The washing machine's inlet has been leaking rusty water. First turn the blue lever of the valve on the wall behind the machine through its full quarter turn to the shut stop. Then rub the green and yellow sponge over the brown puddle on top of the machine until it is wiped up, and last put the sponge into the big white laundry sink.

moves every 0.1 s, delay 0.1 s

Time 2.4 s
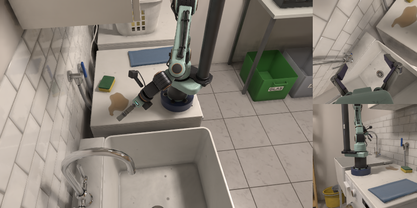C549 R473660380437578502542532585092e523586430

hold
R498500503498502500500
R494501507495506499493
R485501516488513498500
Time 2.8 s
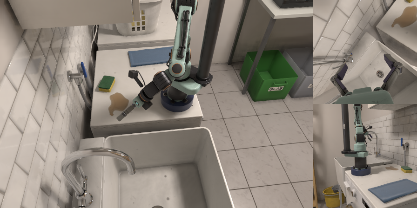C549 R473660380437578502542532585092e523586430

R476502527480522496493
R468503537472531495500
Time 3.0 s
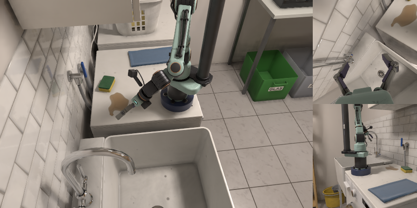C549 R471661382438579502546534582085e522586431

R464504544467537494494
R463503548464542494500
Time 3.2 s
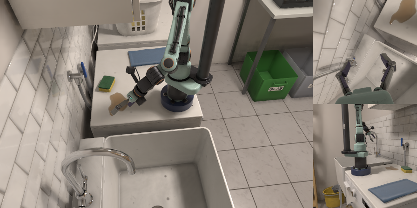C549 R467661387440580500557543570079e521584435

R463502549463544494494
R465501550462546495500
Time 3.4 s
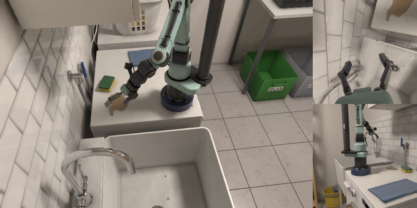C549 R460662395443582497574553542072e520583443

R466500550462546496494
R467498550462547497500
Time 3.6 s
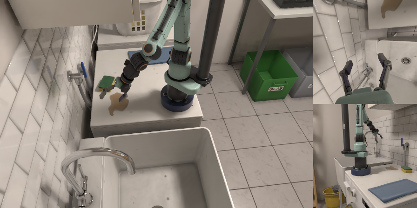C549 R456662400444583495580556521068e520583445

R468497550462547497495
R469495551462547498500
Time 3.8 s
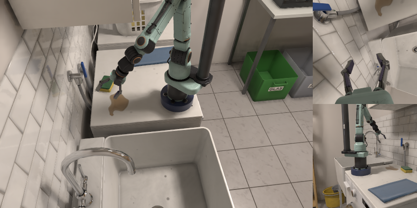C549 R450662410444582492582554483060e520582450

R469493553463547499496
R469490555463547501500
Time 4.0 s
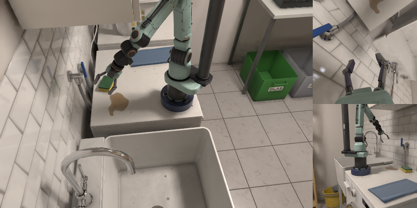C549 R446661415443582490578549460058e520582452

R470489557463546502496
R472488558465545504500
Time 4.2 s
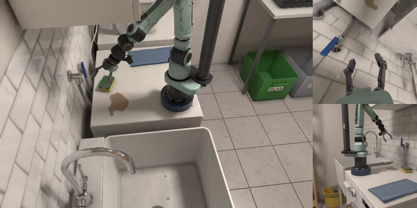C549 R440660425440579489561536429051e521582455

R474487558467542504500
R478488551472536504500
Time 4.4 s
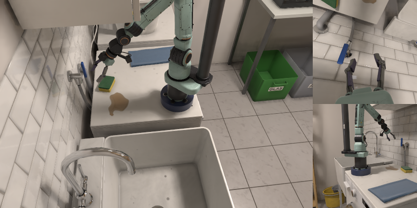C549 R437658431437577488547525415050e522582456

R484490540478527504500
R490494526486518503500
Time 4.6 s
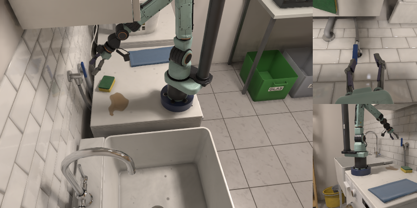C549 R433656440433574490527512405050e522582458

R495497515
hold
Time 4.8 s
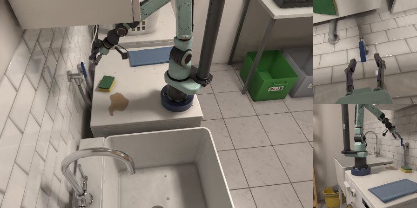C549 R431655445431571491516503401050e522582458

hold
hold
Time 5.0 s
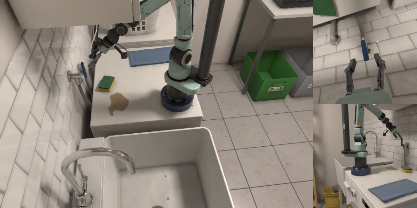C549 R431655446430571492512500401050e522582458

hold
R496502499500500501497
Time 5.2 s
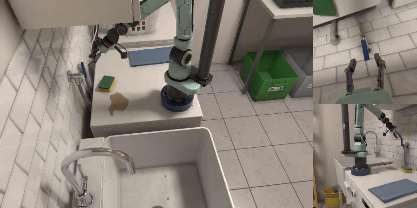C549 R431655447430571492512500401050e522582458

R492504498500500502492
R484509496500500503500
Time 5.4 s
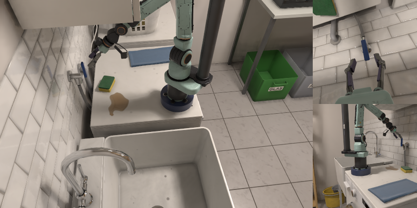C549 R430655446430570492512500401045e521582457

R478514494499500504493
R474518494499500504500
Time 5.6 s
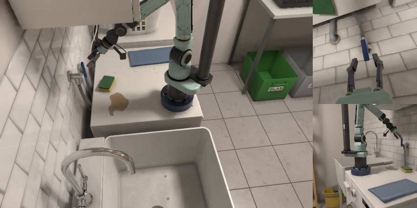C549 R428656446429569492512500401039e518582454

R474519495499500503497
R479517496
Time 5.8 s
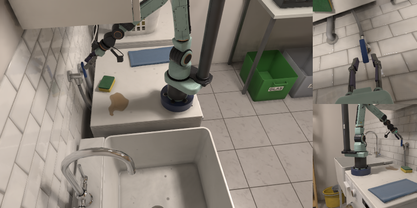C549 R425658445427568491512500401035e515582452

R484513498
R490508499
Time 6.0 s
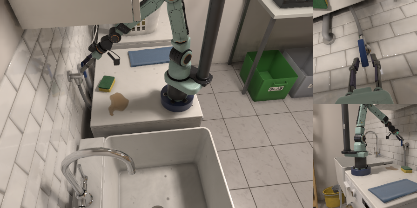C549 R421662444426567491512500401032e509584446

hold
R498502500
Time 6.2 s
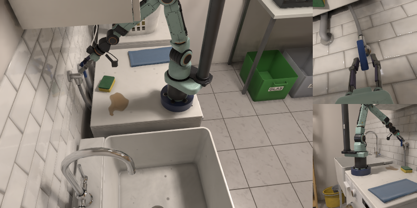C549 R420663444426567491512500401032e508584446

R499501500500500500482
hold
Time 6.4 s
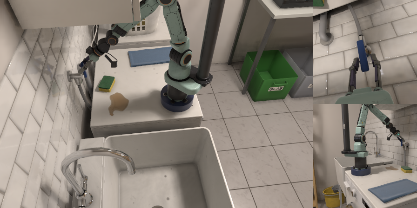C549 R419663444426567491512500401032e507585445

hold
hold
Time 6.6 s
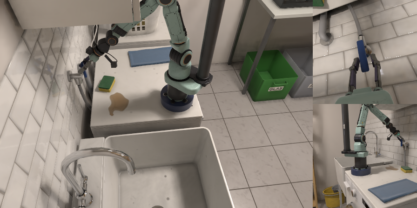C549 R419663444426567491512500401020e507585445

hold
hold
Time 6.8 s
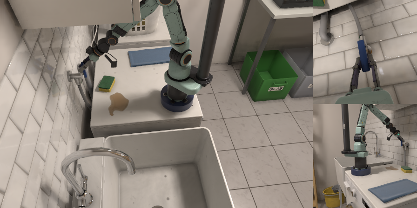C549 R419663445426567492511500401017e507585445

hold
hold
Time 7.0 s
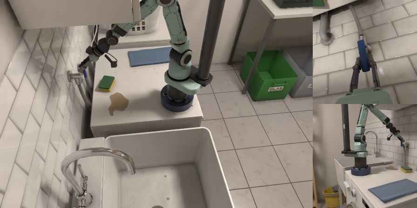C549 R419663445426567492511500401017e507585445

R500500497503496501500
R501500495507493501500
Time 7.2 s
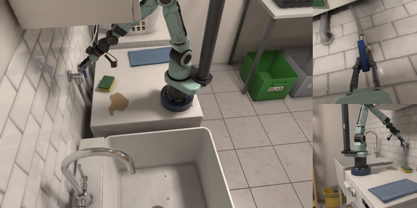C549 R419663445426567492511500401017e507585445

R501501491516485502500
R502501487524478503500
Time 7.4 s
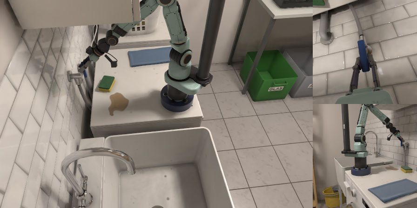C549 R419663444426567492514503401017e507585445

R502503483531471503500
R502505481536466504500
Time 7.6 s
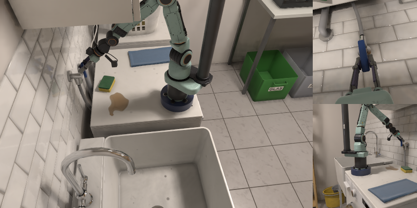C549 R419663443426567492524515404018e507585444

R502508480539464504500
R502510479540463504505
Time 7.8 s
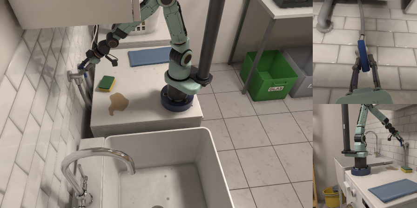C549 R420664441426567492539532414019e507585443

R502513480540464504500
R502516481539464504500
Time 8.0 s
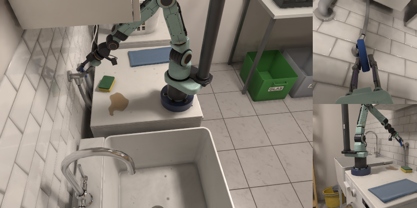C549 R420665439426566492549545425019e507585443

R502519484537466504500e491507480
R502520486534468503500
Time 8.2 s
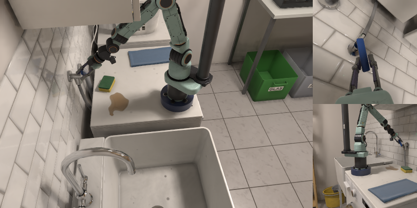C549 R420667436426567492559559446019e506586441

R502521489531471503500
R501521492528474503500
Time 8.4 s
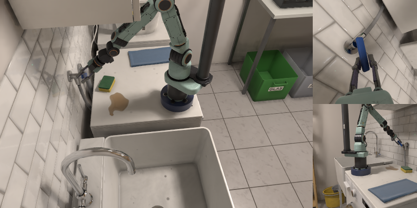C549 R420669434426567491566568467019e505587438

R501519495524478503500
R501517497520481503500
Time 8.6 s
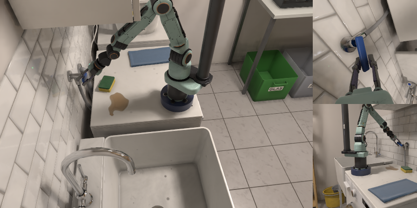C549 R420672432426567491568572487019e503588435

R501514499516485502500
R501512500513488502500
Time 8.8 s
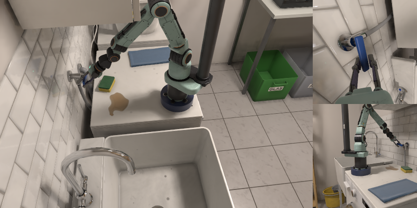C549 R420674432426567491567574502019e501589433

R502509501509492501500
hold
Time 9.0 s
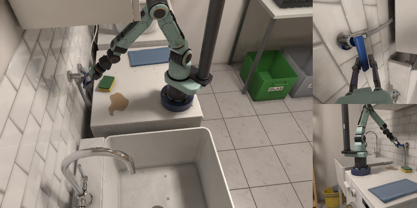C549 R420676432426567491566574512020e500590432

hold
R502504501
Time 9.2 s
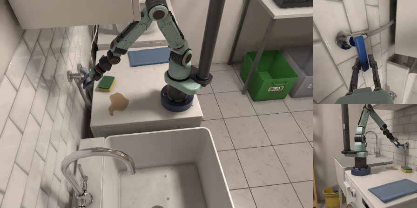C549 R420676432426567491565574516020e500590432

hold
hold
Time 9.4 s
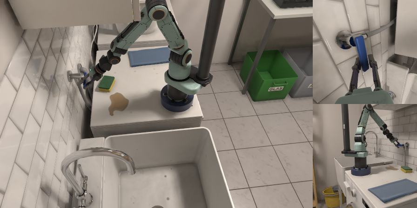C549 R420676432426567491565574517020e500590432

R502503501501499500528
hold
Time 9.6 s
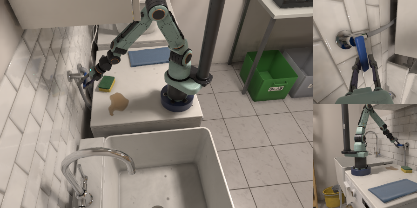C549 R420676432426567491565574517020e500590432

R501502500
R500498499501499500523
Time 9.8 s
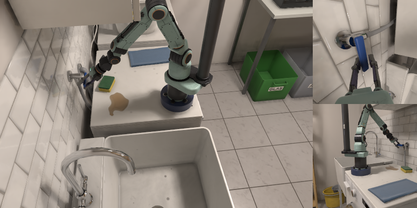C549 R420677432426567491565574517033e499590432

R504495499
R511491500
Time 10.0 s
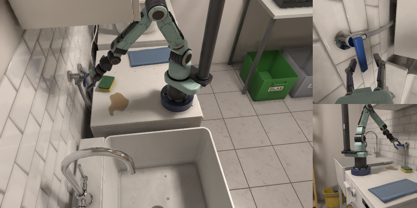C549 R420677432426567491565574518049e500590432

R525486501
R537482504499500499509
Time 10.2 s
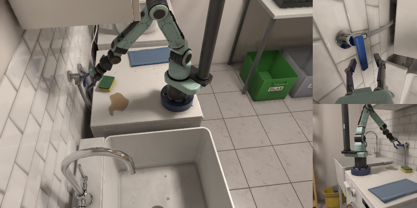C549 R421676432426567491565574518049e501590433

R542489516495501494500
R539501530490503487509
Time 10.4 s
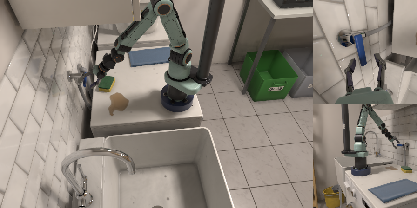C549 R427673432427567491565574518058e508585440

R527518545484504479500
R515530553479504474509
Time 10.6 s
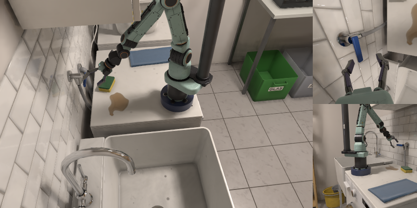C549 R433673437431571488570570514065e510584445

R507537558476504471500
R502539561475504471509
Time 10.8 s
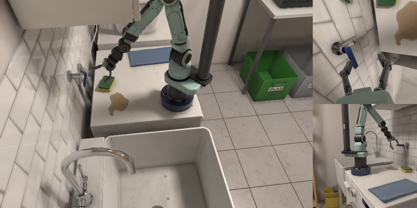C549 R435676442438577484577563507072e508585445

R501540562475505470500
R501541562475505470508
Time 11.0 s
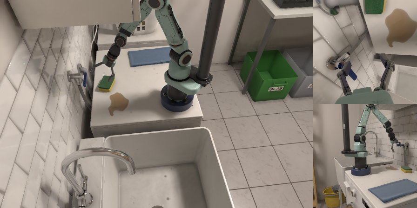C549 R435683453453584474588548496081e490591446

R502542562475505470500
R501544560475504470505
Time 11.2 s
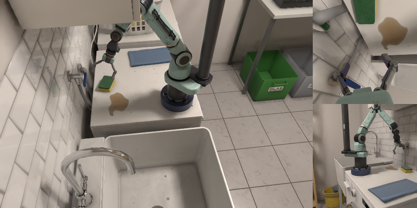C549 R435689463465587464594533488088e478599454

R497546552479504475500e458564581
R491547540483503480500e475559576
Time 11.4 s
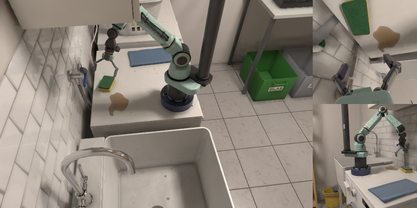C549 R435696471478586454597516483092e469609466

R487540525489502488500e488544557
R486530513e494531537
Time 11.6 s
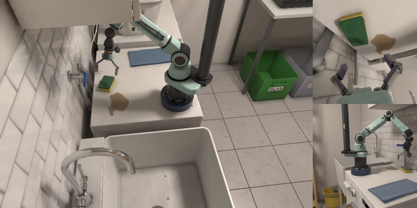C549 R434703477486583446598504481092e466617476

R489517506
hold
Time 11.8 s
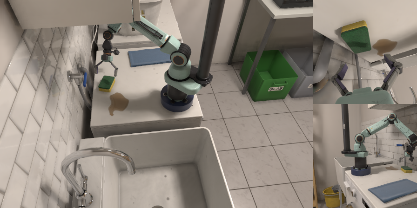C549 R432708479489582444598500481092e466621480

R497503501
hold
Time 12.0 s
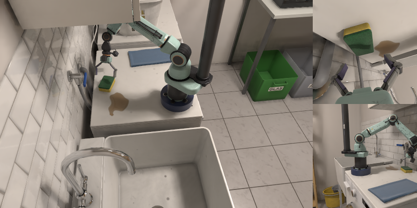C549 R431709480489582444598500480092e466622481

hold
hold
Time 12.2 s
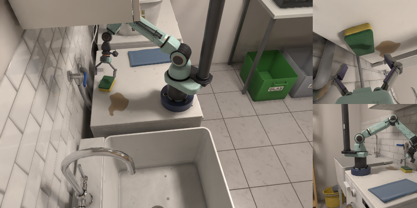C549 R431709480489582444598500480092e466622481

R500506501
R501513501
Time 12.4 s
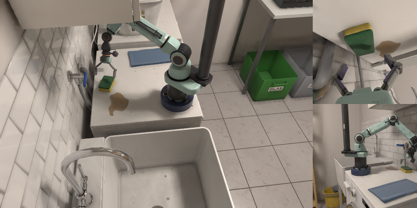C549 R431709480489582444598500480092e466622481

R501523503
R502530503
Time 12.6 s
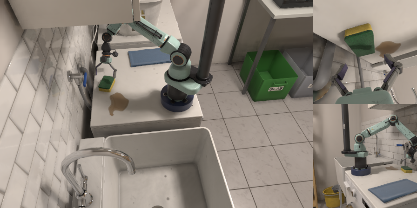C549 R431710480488582444598500480092e465623481

R501530504500501500500
R501527503
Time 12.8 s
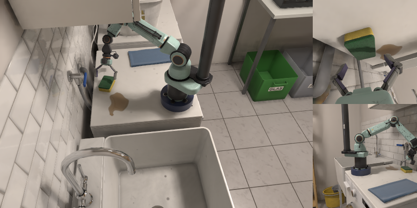C549 R431714480489582444598500480092e464625482

R501518502
hold
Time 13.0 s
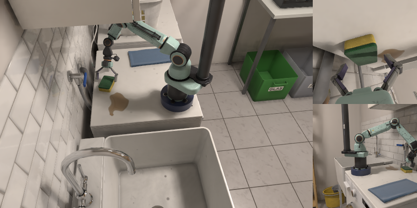C549 R431719481488582444598500480092e463630483

hold
R500501500500500500460
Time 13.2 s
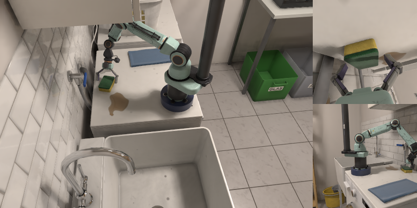C549 R431721481488582444598500479092e463630483

R500500500500500500460
R500500500500500500460
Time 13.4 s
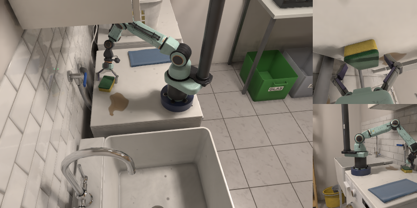C549 R431721481488582444598500479092e463630483

R500500500500500500460
R500500500500500500473
